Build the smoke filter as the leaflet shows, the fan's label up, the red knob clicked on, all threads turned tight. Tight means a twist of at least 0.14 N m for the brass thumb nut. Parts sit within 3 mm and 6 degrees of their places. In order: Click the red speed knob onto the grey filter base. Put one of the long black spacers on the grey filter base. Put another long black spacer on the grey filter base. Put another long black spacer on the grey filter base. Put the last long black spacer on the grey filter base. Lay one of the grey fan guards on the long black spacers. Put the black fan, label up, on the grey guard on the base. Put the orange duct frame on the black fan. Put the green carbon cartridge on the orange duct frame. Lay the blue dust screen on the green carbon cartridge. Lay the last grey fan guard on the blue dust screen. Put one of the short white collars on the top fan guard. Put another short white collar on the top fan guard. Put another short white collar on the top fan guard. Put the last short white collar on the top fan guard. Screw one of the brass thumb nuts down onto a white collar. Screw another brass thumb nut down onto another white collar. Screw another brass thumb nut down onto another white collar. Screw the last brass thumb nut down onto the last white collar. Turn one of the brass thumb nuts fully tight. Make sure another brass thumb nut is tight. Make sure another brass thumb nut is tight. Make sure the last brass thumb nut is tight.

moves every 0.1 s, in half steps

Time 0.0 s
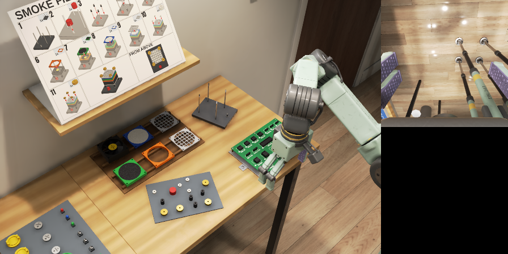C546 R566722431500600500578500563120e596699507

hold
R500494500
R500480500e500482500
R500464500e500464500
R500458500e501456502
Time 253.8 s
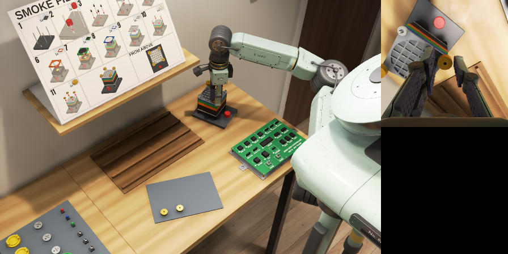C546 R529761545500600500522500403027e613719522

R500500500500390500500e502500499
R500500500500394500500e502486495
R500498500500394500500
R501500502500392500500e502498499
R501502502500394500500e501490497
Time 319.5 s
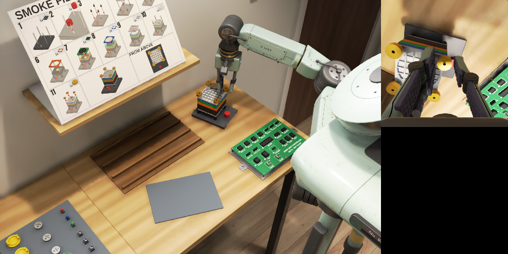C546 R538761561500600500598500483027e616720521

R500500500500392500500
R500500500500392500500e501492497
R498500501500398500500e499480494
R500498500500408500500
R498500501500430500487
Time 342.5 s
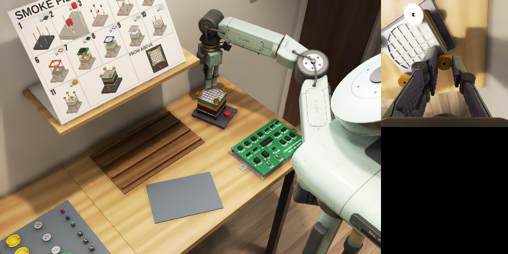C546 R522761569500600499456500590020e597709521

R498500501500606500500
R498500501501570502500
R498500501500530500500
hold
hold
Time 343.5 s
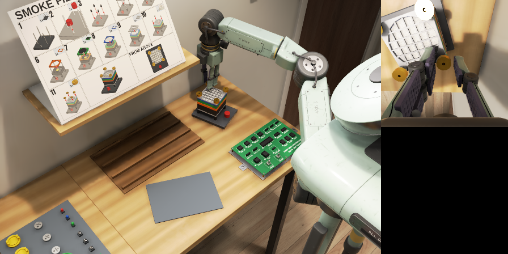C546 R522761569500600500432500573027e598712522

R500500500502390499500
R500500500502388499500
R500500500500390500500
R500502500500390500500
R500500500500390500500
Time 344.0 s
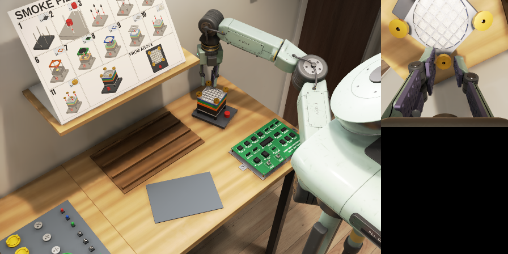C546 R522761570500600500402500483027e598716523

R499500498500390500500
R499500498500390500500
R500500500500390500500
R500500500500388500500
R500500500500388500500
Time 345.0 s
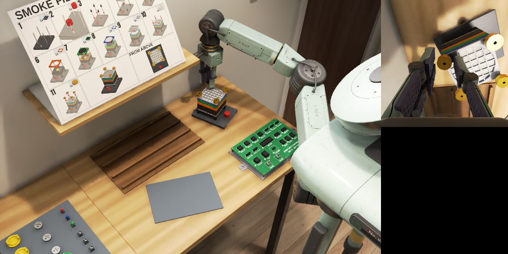C546 R522761569500600500557500418027e598722525

R501500502502390499500
R501498502502390499500
R500500500500390500500
R498500501500390500500
R500500500500388500500
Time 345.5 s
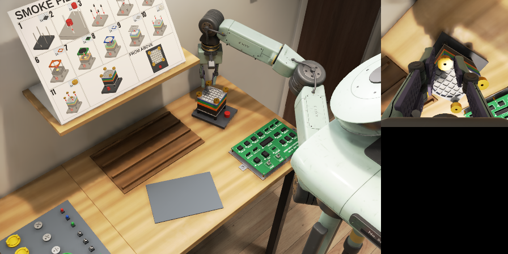C546 R522761570500600500599500513027e597723525

R500500500500392500500
R500502500500404500500
R500502500500430500485
R500500500500474500500
R500500500500518500500
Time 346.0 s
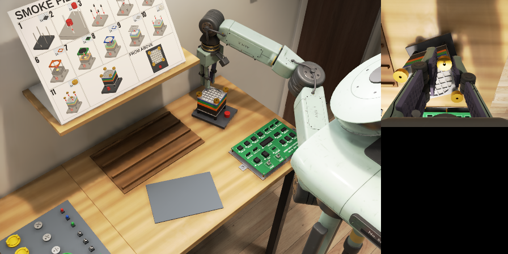C546 R522761569500600500576500565021e597724526

R500500500500554500500
R500500500500574500500
R498500501500582500500
R500500500500584500500
R498500501500584500500
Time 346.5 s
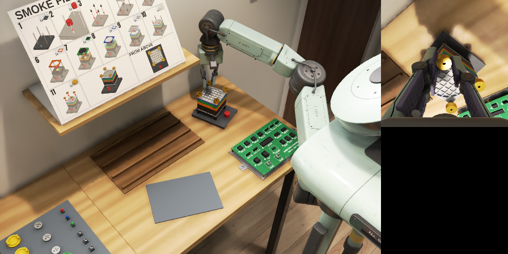C546 R522761569500600500600500505020e597723525

R499500503500584500500
R499500503500586500500
R498500501501578502500
R498500501501550502500
hold
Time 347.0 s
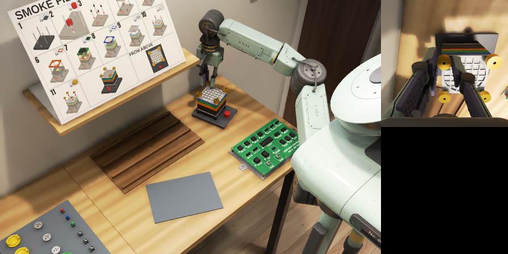C546 R522761569500600500585500448020e598721525

hold
R499498503502502499500
hold
hold
R499498503500528500500
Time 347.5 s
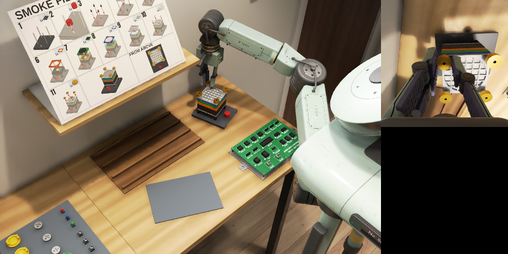C546 R522761569500600500584500446020e598721525

R499498503500552500500
R498498501501542502500
R498500501503518501500
R498500501501504502490
hold
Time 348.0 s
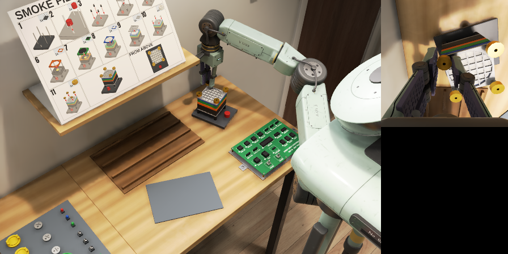C546 R522761569500600500568500427020e598720524

R498500501500500500500
hold
hold
R498500501500500500510
R498500501500498500507
hold
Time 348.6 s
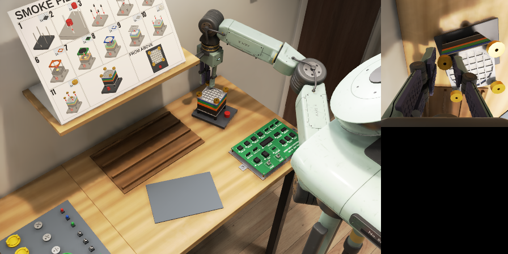C546 R522761569500600500568500427024e598720525

hold
R500490500500500500506
R500476500
R502470490
R508478477
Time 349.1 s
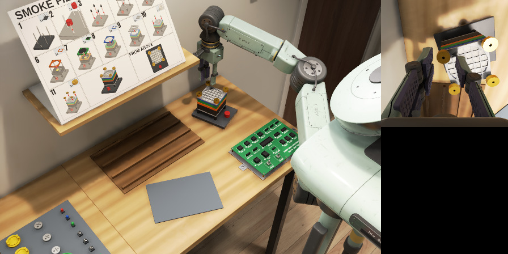C546 R522757568500600500569500427033e597718524

R514488452
R519496424
R523498412
R522500416
R517504434
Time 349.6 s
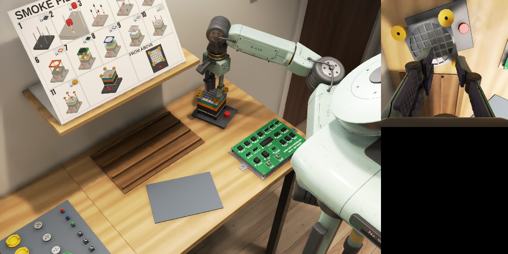C546 R527756549500600501569501427033e610716522

R511512456
R507522475
R502528490
R501524497500510500479
R500510500500526500500
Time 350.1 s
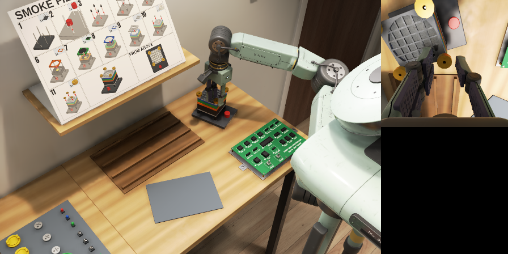C546 R528761545500600500565500424033e614718521

R500502500500542500500
R498500501498556501500
R500500500500564500500
R500498500500566500500
R500498500500566500500
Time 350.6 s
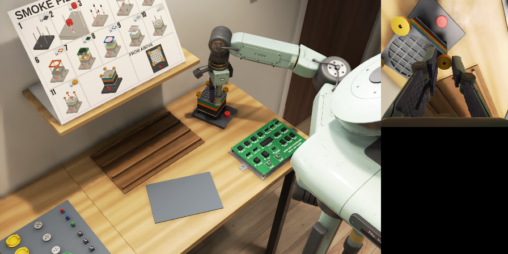C546 R528761545500600500523500403021e614715520

R499498498500566500500
R499500498500568500500
R499500498500568500500
R499500498500568500500
R497498499500566500500e501504502
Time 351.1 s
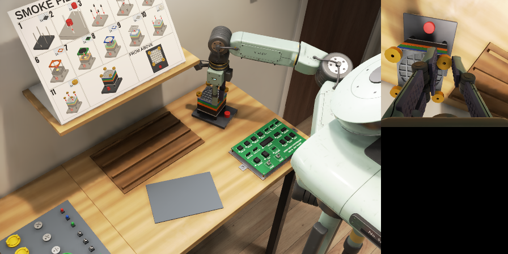C546 R528761545500600500459501409020e614710518

R499498498498552501500
R497498499499526503500
hold
R497500499500502500500
hold
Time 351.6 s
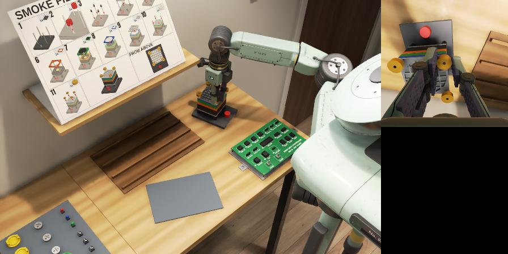C546 R528761545500600500443500418020e614711519

hold
R497500499500528500500
R497500499500552500500
R498500496500542500500
R497500497501518502500
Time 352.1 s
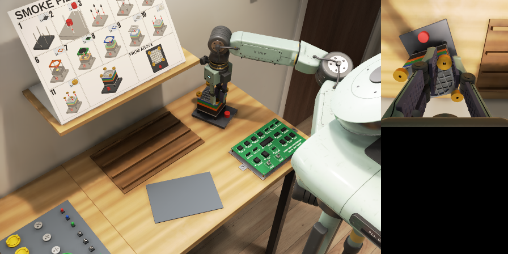C546 R528761545500600500424501435020e614709518

hold
hold
R497498497498500501510
R497498499498498501507
hold
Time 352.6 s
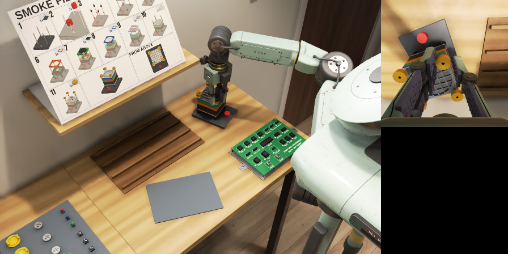C546 R528761545500600500423500436027e614708518

R500500500
R500500500500498500506
R500488500
R498474501
R492472506
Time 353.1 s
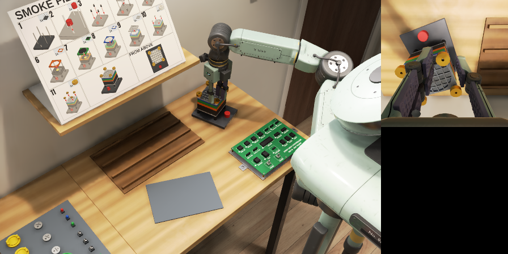C546 R528758545500600500424500435033e613708517

R479480511
R459492522
R444498531
R441500534
R450502530
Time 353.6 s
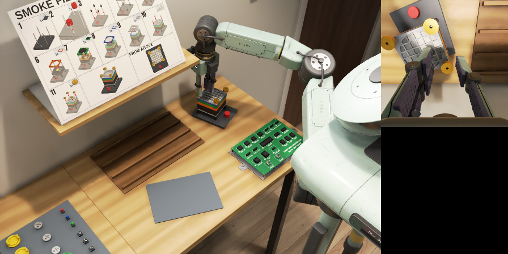C546 R516756551500600499424500435033e601708520

R466510521
R479520511
R491526504
R498524501501504502479
R501514502501518502500
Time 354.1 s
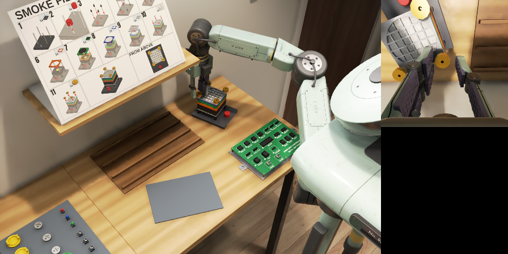C546 R512761554500600500422500437030e596710521

R501506502500534500500
R500500500500550500500
R497500497500560500500e499496498
R497498497500566500500e500512504
R496498500500568500500
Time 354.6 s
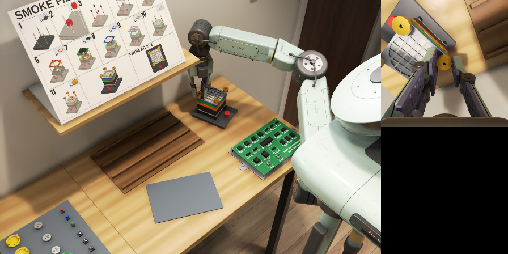C546 R513761554501600500402501481021e596710521

R496498500501568502500
R495500498501568502500
R495500498501568502500e499496498
R496498500500568500500e498514505
R496498500501568502500
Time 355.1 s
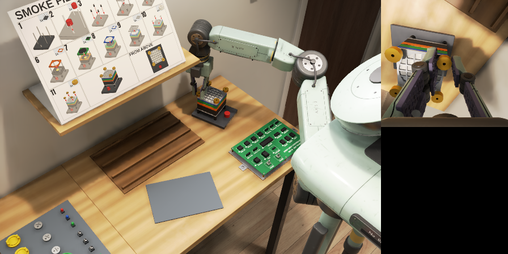C546 R513761554501600500408501540020e596710521

R494500501501564502500
R496500500501542502500
hold
hold
hold
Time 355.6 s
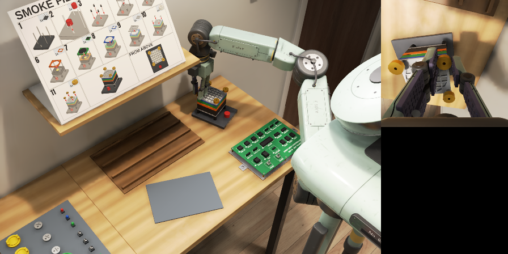C546 R513761554500600500420500561020e596709521

R496500500498530501490
R496500500498554501500e497506503
R495498498501544502500
R496498500501518502500
R496498500
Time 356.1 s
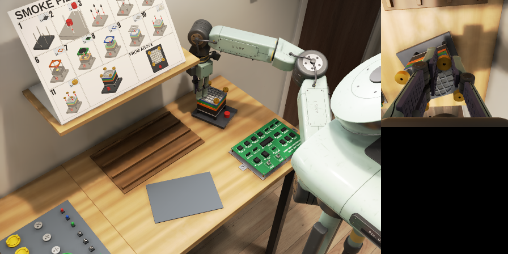C546 R513761554500600500439500579020e596710521

hold
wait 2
R496498500501500502510
R496498500501500502507
hold
R498500501
